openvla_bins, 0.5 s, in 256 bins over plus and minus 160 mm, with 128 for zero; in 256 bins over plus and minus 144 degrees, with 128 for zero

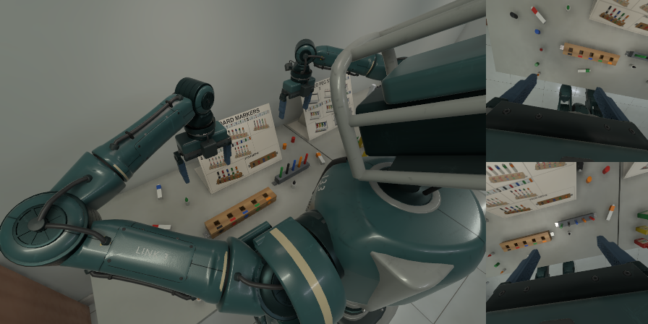R 193 -195 824, 0 71 71, 84 -38 38, 110. L -95 17 577, 0 71 71, 84 -38 38, 110. Base. Camera 811, 0 -71 -71

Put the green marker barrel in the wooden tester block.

128 156 156 128 128 128 255 128 156 156 128 128 128 255 128 128 128
